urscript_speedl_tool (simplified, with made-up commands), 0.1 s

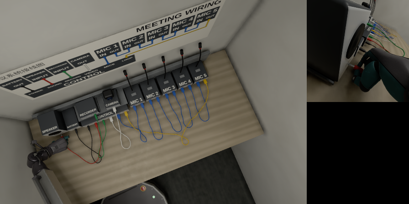R -569 1394 23, -13 95 30, 92 0 39, 0, tips 18 36 104, 19 58 103, 6 33 75, -8 29 70, -16 29 62. Base. Camera 1404, 0 98 18, 100 0 0

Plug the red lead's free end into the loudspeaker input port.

speedl(in_tool([0.013, -0.001, 0.004, 0.00, 0.00, 0.00]), a=5)
rq_move(255)
set_thumb([0.000, 0.000, 0.000])
set_index([0.000, 0.000, 0.000])
set_middle([0.000, 0.000, 0.000])
set_ring([0.000, 0.000, 0.000])
set_little([0.000, 0.000, 0.000])
set_base([0.000, 0.000, 0.00])
